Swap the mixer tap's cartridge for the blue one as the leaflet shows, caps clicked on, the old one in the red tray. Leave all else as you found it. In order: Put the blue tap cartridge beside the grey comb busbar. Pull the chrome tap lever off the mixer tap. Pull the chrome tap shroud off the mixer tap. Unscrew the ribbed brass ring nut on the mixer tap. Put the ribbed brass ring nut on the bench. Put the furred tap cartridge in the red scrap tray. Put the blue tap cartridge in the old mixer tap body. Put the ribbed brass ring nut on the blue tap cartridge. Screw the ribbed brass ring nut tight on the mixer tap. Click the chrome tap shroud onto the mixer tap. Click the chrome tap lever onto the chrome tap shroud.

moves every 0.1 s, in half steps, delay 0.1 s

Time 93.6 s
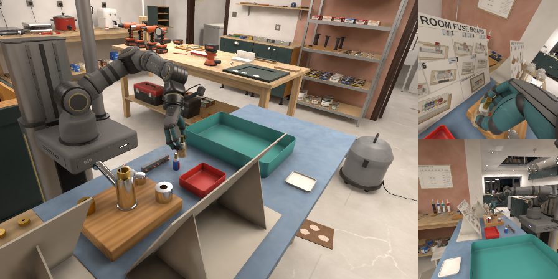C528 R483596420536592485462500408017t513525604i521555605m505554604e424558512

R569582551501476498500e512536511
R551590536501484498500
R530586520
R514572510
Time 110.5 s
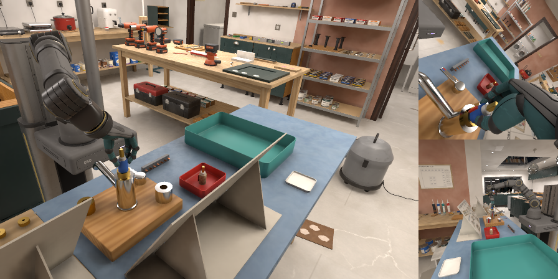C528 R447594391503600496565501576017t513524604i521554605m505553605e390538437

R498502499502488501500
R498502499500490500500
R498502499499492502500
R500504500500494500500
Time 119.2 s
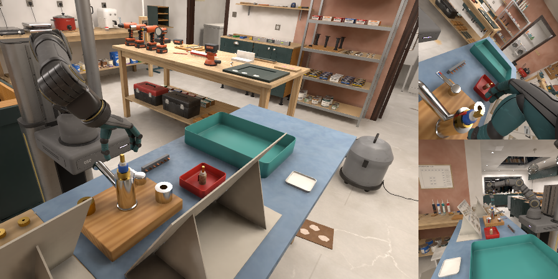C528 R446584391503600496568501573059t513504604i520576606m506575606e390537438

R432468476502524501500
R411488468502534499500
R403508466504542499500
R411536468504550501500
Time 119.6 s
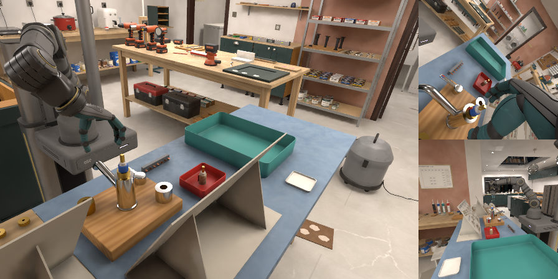C528 R435581387503600497578500563059t513504604i520576606m506575606e386534440

R428564475504554501500
R451588483503554503500
R471604490503554503500
R487610495503548503500
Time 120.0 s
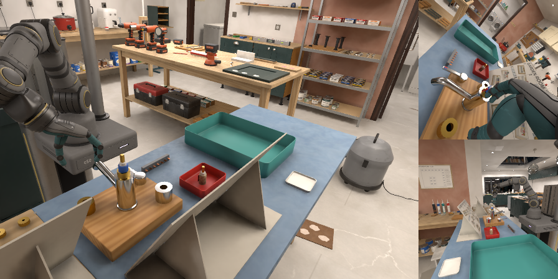C528 R424591383502600499593499537059t513504604i520576606m506575606e380531445

R497612497501542502500
R500600500500530500500
R500582500500518500500
R500556500
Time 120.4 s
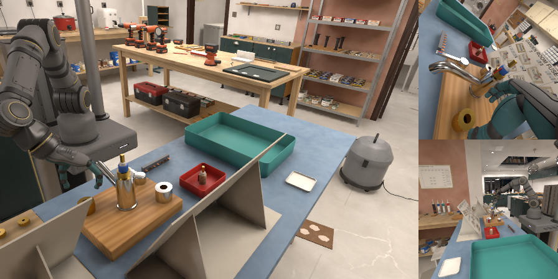C528 R423611383501600500599499513059t513504604i520576606m506575606e380531444

hold
hold
R502502501
hold
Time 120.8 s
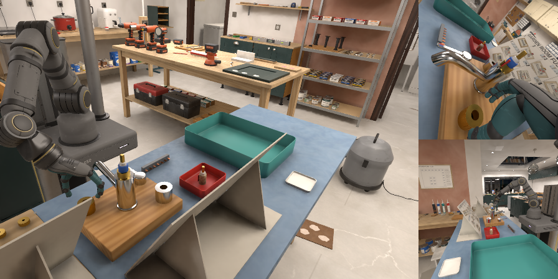C528 R423615383501600500599499512059t513504604i520576606m506575606e380532443

hold
R500514500
R500528500499500502500
R500540500
R502542501
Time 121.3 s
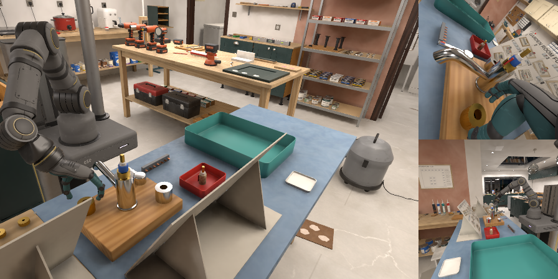C528 R423618383500600500599500512059t513504604i520576606m506575606e380532442

R502538501
R502530501
R500516500
R500508500
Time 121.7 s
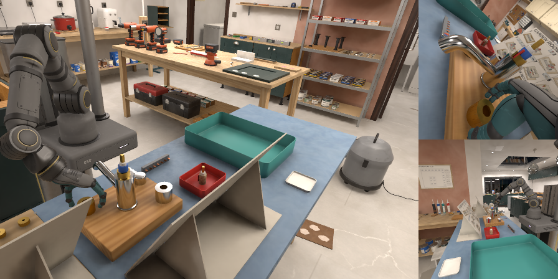C528 R423624383500600500599500513059t513504604i520576606m506575606e380534440

hold
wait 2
Rt500504501i500499500m500497500
Rt500510501i500493500m500492500
Rt500513500i500490500m500488500
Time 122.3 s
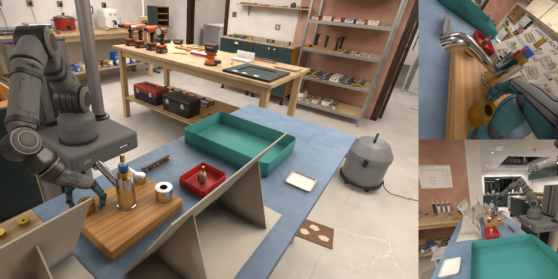C528 R423624383500600500599500512057t513505605i520575606m506574606e380534439

Ri500490500m500488500
Rt500509500i500489500m500487500
Rt500497500i500488500m500494500
Rt500503499i500498499m500497498
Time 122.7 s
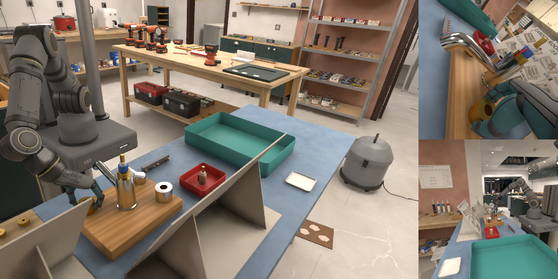C528 R423624383500600500599500512035t513514605i520563606m506563607e380534439

Rt501513497i499498499m499495497
Rt501520496i499499499m499495498
Ri499496499m500494498
R500496500i499492499m500490498
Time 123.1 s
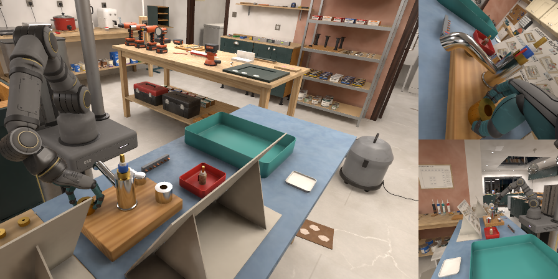C528 R423624383500600500599500512034t513516604i520563605m505563606e380534439

R500484500m500489497
R500468500
R500440500
R502416501500498500500
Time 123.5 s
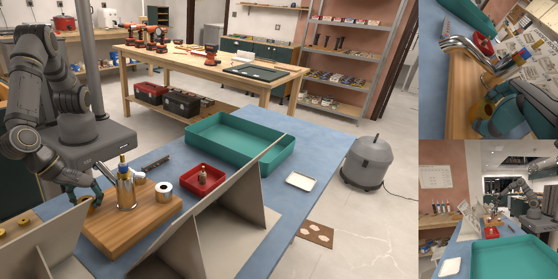C528 R423622383500600500599500512033t513516604i520562606m505562606e380533441

R502392501500490500500t501518496i499491498m500489497
R500380500500476500500t501521495i499490498m500488496
R501376498500460500500t501523494i499489497m500487496
R501380498500446500500
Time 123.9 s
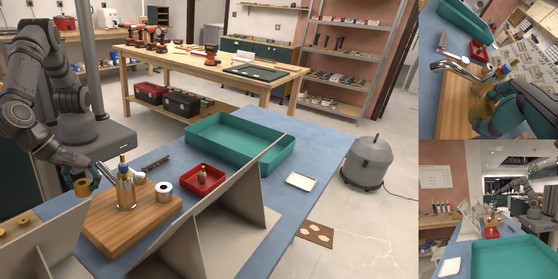C528 R423607383500600500599500517033t513516604i520562606m505562606e380530446

R508388500500436500500
R515396504502432501500
R536412512502428501500
R557430519502428501500
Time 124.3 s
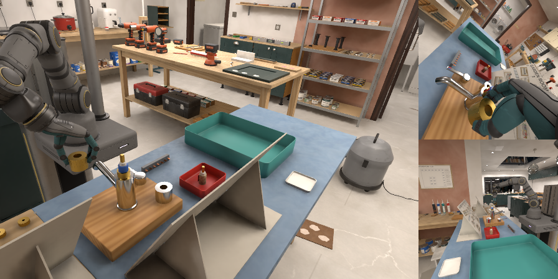C528 R424585383500600499585500553033t513516604i520561605m505562606e382534440

R580456525500430500500
R593478531500432500500
R595502531500442500500
R586520529502454501500
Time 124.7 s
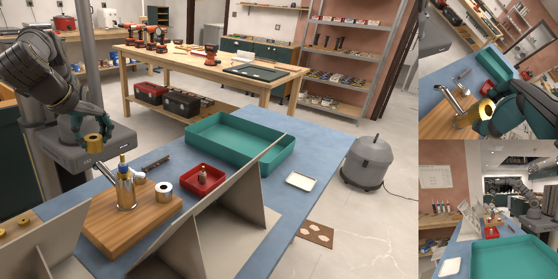C528 R435578387500600499561501579033t513516604i520561605m505562606e388539434

R561538520502468501500
R534552511501480498500
R514554504501490498500
R504548501
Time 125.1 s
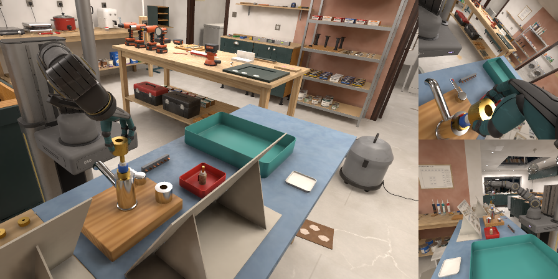C528 R447584391500600500541500591033t513516604i520561605m505562606e397546430

R500532500500498500500
hold
hold
hold
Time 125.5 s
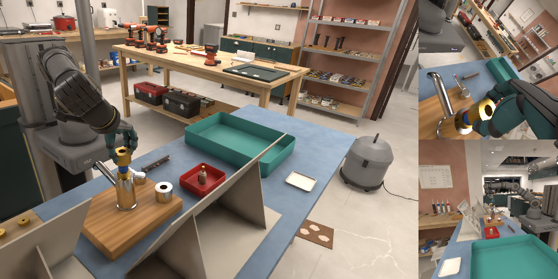C528 R447589391500600500539500592033t513516604i520561605m505562606e397546430

hold
R499500498
R499502498
R497506497
R499508498
R499510498
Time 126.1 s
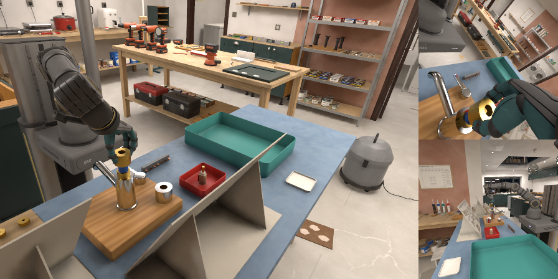C528 R447590391500600500539500592033t513516604i520561605m505562606e396546430

R500510500
R500512500
R500510500
R500510500
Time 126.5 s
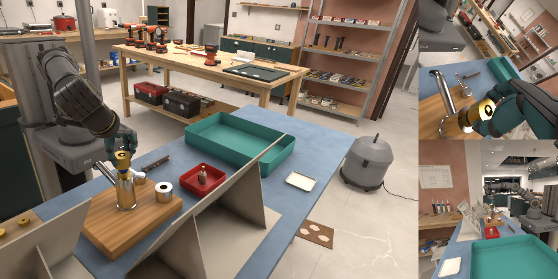C528 R447592390500600500539500592033t513516604i520561605m505562606e396547430

R500510500
R500510500
R500510500
R500508500
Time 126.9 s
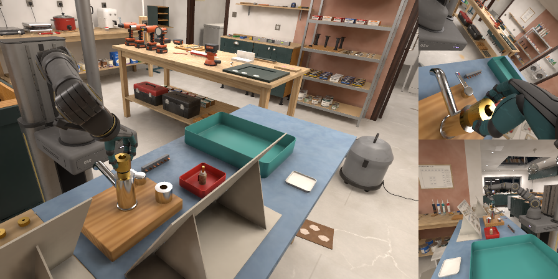C528 R447594390500600500539500592033t513516604i520561605m505562606e396547430

R500508500
R500508500
R500508500
R500508500
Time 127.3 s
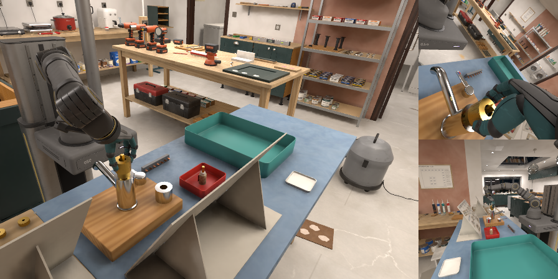C528 R447596391500600500539500592033t513516604i520561605m505562606e396547430

R500508500
R500508500
R500508500
R500498500
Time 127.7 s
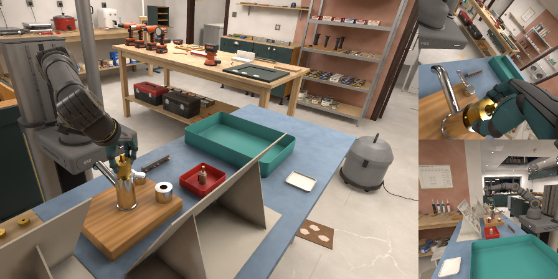C528 R447597391500600500539500592033t513516604i520561605m505562606e396547430

hold
hold
hold
hold
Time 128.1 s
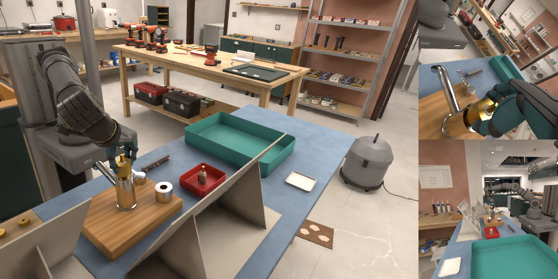C528 R447597391500600500539500592033t513516604i520561605m505562606e396547430

hold
R501500498500528500500
R501500498500560500500
R500498500500600500500
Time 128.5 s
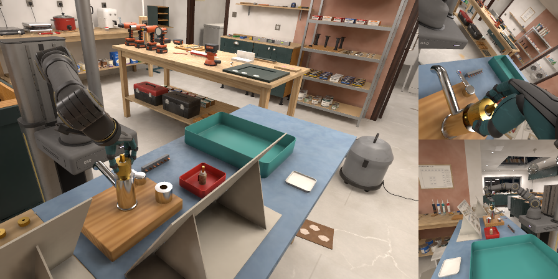C528 R447597391500600500542500591033t513516604i520561605m505562606e396546430

R498498499500626500500
R498498499500642500500
R498500499500648500500
R498500499500650500500
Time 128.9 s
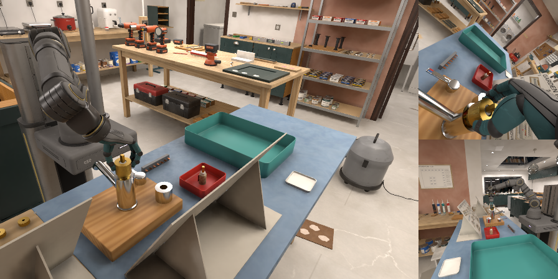C528 R447597391499600500593501538033t513516604i520561605m505562606e386531447

R498500499498646499500
R498498499498632499500
R498498499498618499500
R498498499498606499500
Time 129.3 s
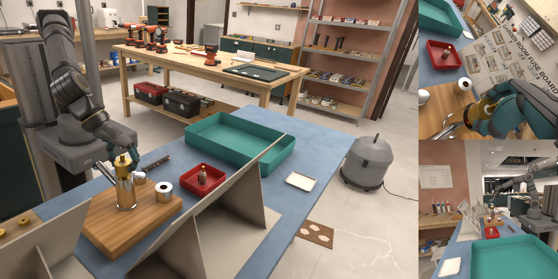C528 R447597391499600501591501458033t513516604i520562605m505562606e384524463

R498498499498598499500
R500498500498592499500
R500498500500590500500
R500498500500598500500t501522494m500486495
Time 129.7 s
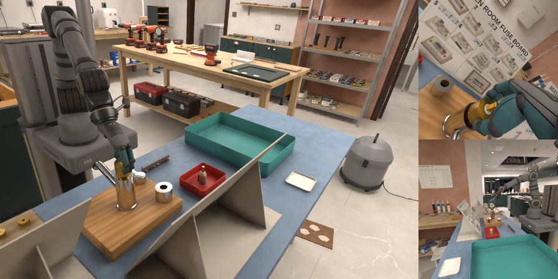C528 R447597391500600501559501419033t513517604i520562605m506563606e384523468

R498498499499612502500
R499498498498626501500
R499498498497638503500
R499496498497646503500
